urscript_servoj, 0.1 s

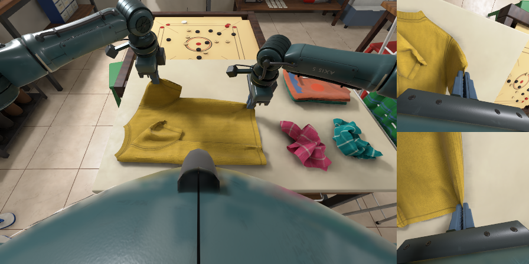R joints 79 38 -92 91 -107 76 -35, 527 -173 826, 17 0 -99, 99 2 17, 4. L joints 79 28 -80 80 69 -85 -38, 577 137 889, 22 0 -98, 98 1 22, 3. Torso joints 355. Base. Head 0 55. Camera 101 0 1272, 57 0 -82, 0 -100 0
servoj([1.3741, 0.6578, -1.6042, 1.5903, -1.8712, 1.3214, -0.6112]) # right
rq_move(246) # right
servoj([1.3735, 0.4899, -1.3882, 1.4022, 1.2112, -1.4916, -0.6692]) # left
rq_move(247) # left
set_torso([0.355])
set_base([0.000, 0.000, 0.0000])
set_head([0.0006, 0.9612])

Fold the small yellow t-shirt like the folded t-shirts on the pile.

servoj([1.3754, 0.6928, -1.6109, 1.6731, -1.9303, 1.3033, -0.5508]) # right
rq_move(255) # right
servoj([1.3742, 0.5581, -1.3862, 1.5791, 1.1704, -1.5097, -0.5751]) # left
rq_move(255) # left
set_base([0.000, 0.000, -0.0001])
